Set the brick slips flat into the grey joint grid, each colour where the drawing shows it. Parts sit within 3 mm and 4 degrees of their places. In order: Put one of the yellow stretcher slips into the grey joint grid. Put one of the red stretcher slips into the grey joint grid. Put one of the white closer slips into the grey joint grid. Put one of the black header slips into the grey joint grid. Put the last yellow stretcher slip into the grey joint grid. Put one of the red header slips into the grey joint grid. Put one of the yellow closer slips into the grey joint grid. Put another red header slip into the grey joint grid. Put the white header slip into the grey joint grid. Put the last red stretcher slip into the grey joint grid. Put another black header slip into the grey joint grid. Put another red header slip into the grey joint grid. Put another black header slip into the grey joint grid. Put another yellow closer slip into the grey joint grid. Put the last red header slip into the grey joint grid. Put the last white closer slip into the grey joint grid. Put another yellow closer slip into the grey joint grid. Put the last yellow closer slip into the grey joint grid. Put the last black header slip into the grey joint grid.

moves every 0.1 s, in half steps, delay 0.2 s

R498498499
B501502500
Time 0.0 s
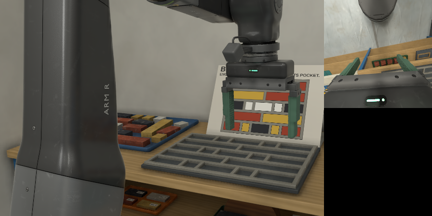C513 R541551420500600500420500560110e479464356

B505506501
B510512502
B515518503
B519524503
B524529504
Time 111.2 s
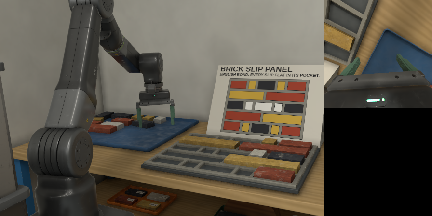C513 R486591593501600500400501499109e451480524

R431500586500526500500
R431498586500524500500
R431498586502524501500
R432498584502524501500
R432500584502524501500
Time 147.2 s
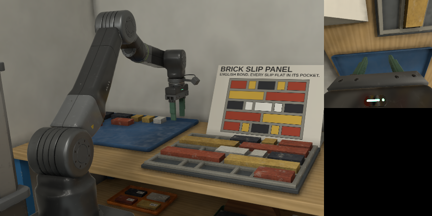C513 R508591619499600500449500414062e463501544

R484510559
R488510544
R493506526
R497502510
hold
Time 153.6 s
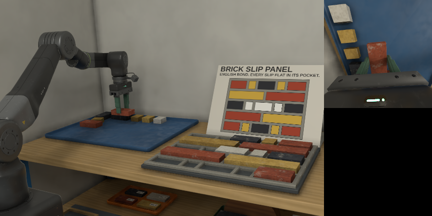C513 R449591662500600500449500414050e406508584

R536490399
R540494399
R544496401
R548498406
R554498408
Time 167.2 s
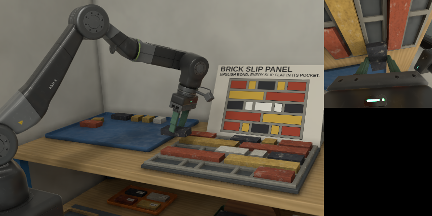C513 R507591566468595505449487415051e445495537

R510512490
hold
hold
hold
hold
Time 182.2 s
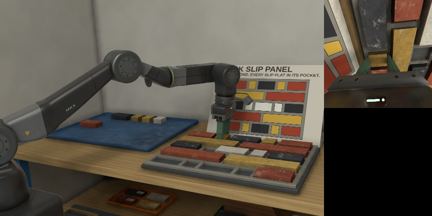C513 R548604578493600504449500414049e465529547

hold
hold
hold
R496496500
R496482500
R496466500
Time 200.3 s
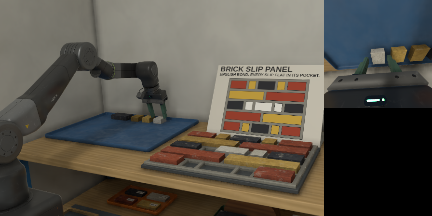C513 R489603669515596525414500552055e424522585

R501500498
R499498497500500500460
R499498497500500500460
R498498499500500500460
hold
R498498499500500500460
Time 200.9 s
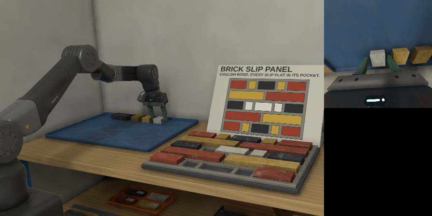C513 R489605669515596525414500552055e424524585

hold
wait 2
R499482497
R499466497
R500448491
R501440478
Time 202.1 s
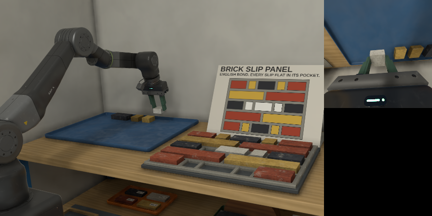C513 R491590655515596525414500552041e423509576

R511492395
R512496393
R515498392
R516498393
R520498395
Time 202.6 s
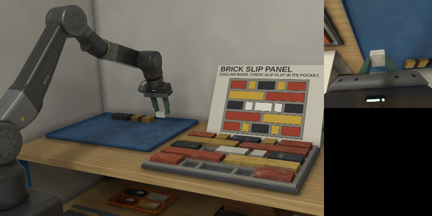C513 R495588626515596525414500552041e422492559

R522498396500500500500
R524498395
R530496398
R534498398
R540498401
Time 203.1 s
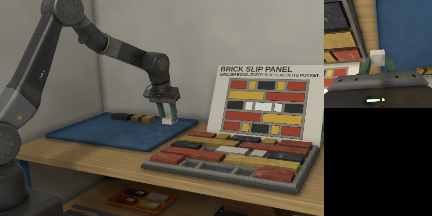C513 R501588597515596525414500552041e424483544

R545498404
R548498406
R554500408
R558504413
R560508418
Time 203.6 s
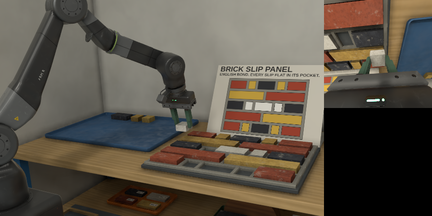C513 R514588571515596525414500551041e430482532

R553514431
R542520443
R530524461
R519522476
R507512488
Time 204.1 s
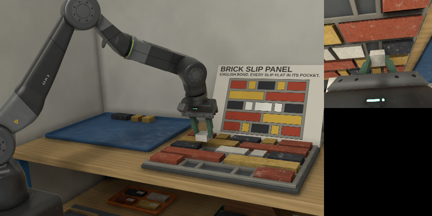C513 R529593552515596525414500551041e441487525

R500502496
hold
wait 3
R496498500
R495498502
hold
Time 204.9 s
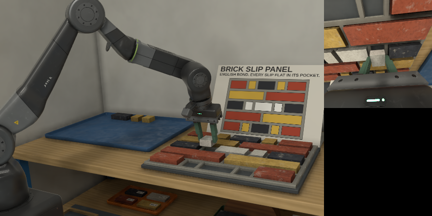C513 R531595550515596525414500552041e444489524

hold
hold
R498508499501500498500
R498520499504500497500
R498528499
R498528499
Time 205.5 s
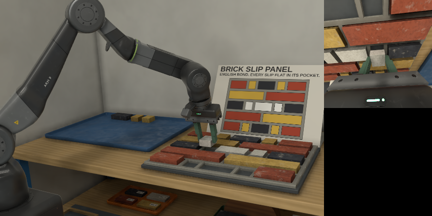C513 R531596550515596525414500552041e444489524

R496522500
R496512500
hold
R498500499
hold
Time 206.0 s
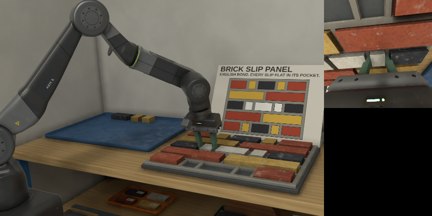C513 R531603550516595526414500552041e447491525

hold
R498500499500500500515
R498500499500500500505
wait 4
R497498501
hold
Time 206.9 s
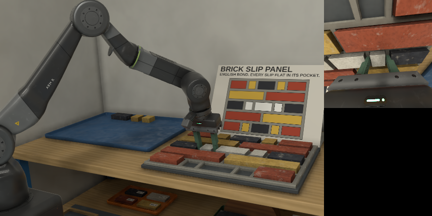C513 R531603550516595526414500552046e447492525

R497490501
R498476499
R491460504
R480450516
R463454535
R444466554
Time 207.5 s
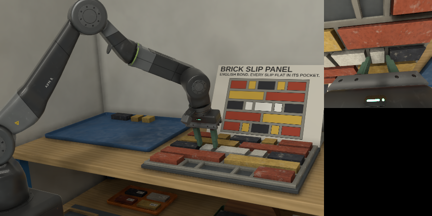C513 R530599550516595526414500552046e445490524

R431478570
R426488574
R429494578500498500507
R431496579
R432498579
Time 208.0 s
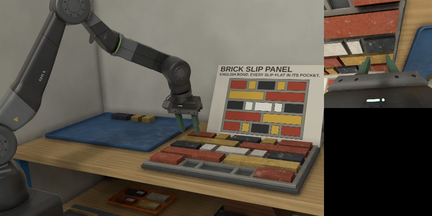C513 R515591566516595526414500552046e432482529

R434498580
R439498585
R442498587
R444498588499500502500
R447498590
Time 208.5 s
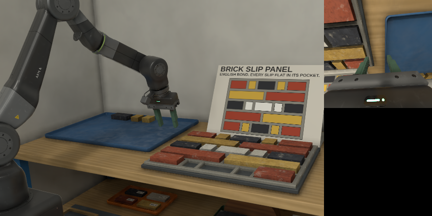C513 R498591588516595526414501551053e422479538

R451498592
R453498593
R456498594
R459500594
R462498596502498501500
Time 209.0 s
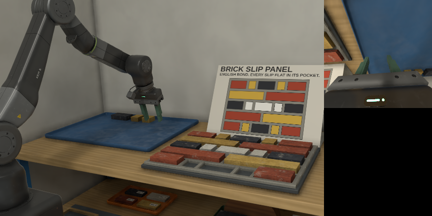C513 R484590614515596525414500551053e416482549

R464498597
R466498597
R466500597
R469500597
R472500599
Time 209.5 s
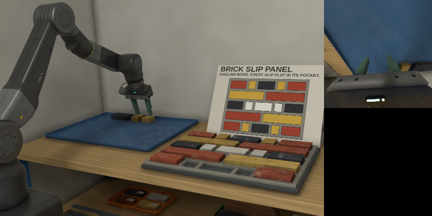C513 R473591641515596525414500550053e412490563

R472504599500498500500
R472508599
R474512591
R480516575
R485518558
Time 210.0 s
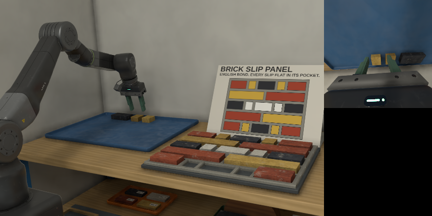C513 R465592668514596525413500550053e409505580

R490518540
R492514523
hold
R500498500
hold
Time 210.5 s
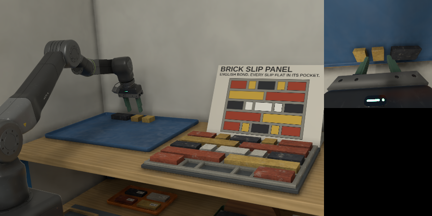C513 R461597683514596525413500550053e408519590

hold
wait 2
R502498496
R503498495
hold
hold
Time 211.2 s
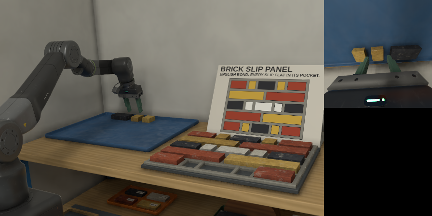C513 R461597683514596525413500550053e408519590

hold
R501516503500502500500
R505532507500504500500
R504538509
R505528507
R502516501
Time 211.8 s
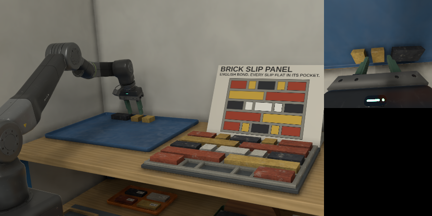C513 R462601684515596525414500551053e409522591

R501506498
hold
hold
R501498498500500500460
R501498498500500500460
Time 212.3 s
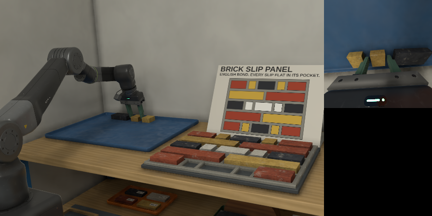C513 R462605685515596525414500551053e409525593

R499498497500500500460
hold
R499498497501500498460
hold
hold
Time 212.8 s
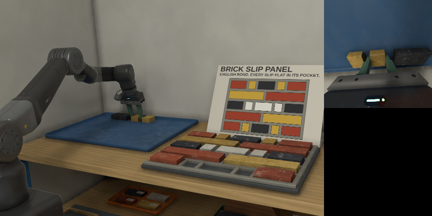C513 R463605685515596525414500551041e409526593

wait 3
R501482498
R499464497
R501444489
R505434478
R518442446
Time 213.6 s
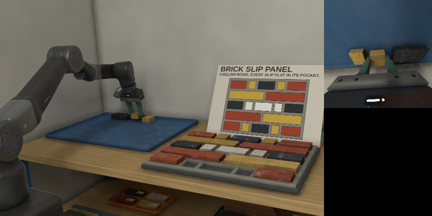C513 R462601685516596525414501551041e409524592

R526456414
R530470398
R530484393
R533494393499500502500
R533494393
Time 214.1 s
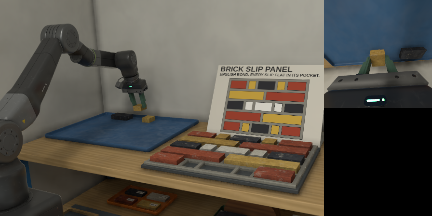C513 R469589666516595526414500551041e410505579

R531496392
R530498393
R532498394
R533498393
R531498392
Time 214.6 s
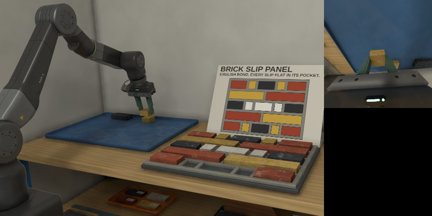C513 R478588637515596526414500551041e413490562

R530498393
R532498394
R533498393
R531498392
R530498393
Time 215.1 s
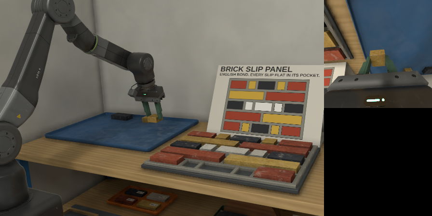C513 R487588607515596526414500551041e416481547

R530498393
R532498394
R532498394
R530498393
R530498393
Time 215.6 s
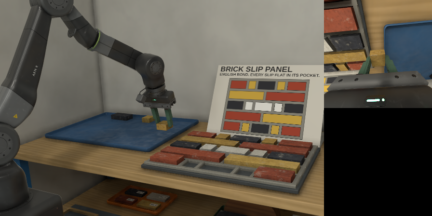C513 R497588578515596526414500551041e420477533

R530496393
R530498393
R530500393
R529506395498502499500
R530510398
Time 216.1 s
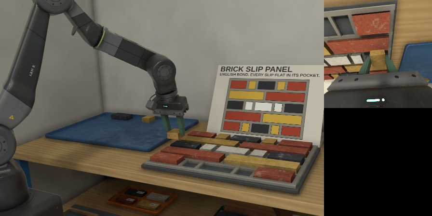C513 R506588549515596526414499551041e424475521

R527516412
R521520427
R511524449
R506522467
R502512483
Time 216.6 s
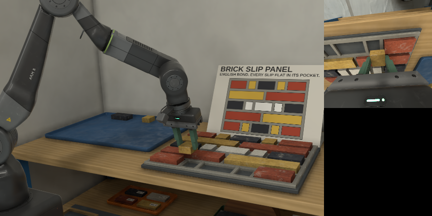C513 R513593525515596525414500552041e431477512

hold
hold
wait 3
R496498503
hold
hold
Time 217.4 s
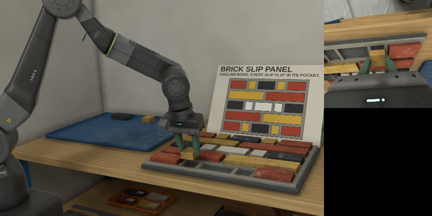C513 R514595522515596525414500552041e434479510

hold
R497510501
R499522502500498500500
R499528502
R498528499
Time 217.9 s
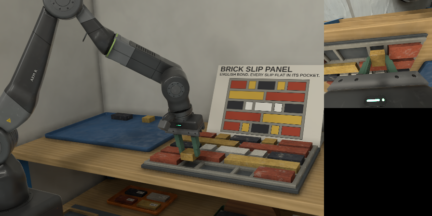C513 R514597522515596525414500552041e435479510

R496522498
R498512499
R497504501
hold
hold
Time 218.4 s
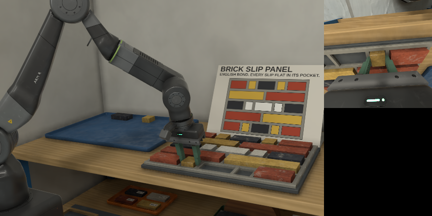C513 R514603522515596525414500551041e438482511

R498500499500500500514
R498500499500500500505
hold
hold
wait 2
R497490501
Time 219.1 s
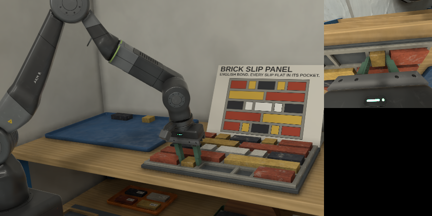C513 R514603522515596525414500551046e439482511

R497476501
R497460510
R493450526
R484456551
R477468581
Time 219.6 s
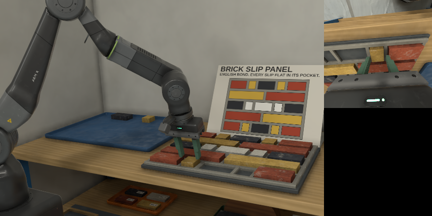C513 R514597524515596525414500551046e436480511

R474480599
R472486603
R472492603502502501508
R472496603
R472500603
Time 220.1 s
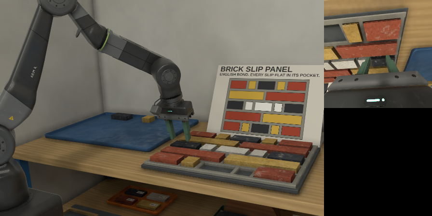C513 R508591548515596524414500551046e427476519

R472500603
R472498603
R472496603
R472498603
R470500602
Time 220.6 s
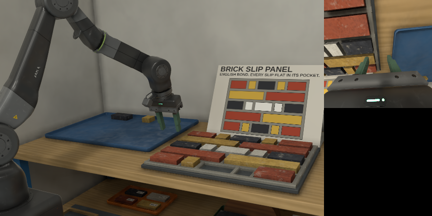C513 R500591576515596524415500552054e424478532

R472498603
R472498603
R472498603
R472498603
R472498603
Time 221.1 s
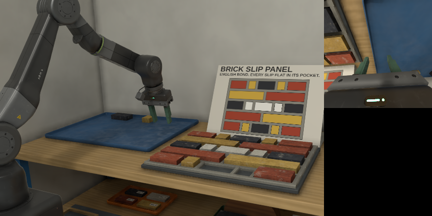C513 R493591605515596524415500552054e421482545

R472498603
R473498601
R473498601
R474498604
R474500604
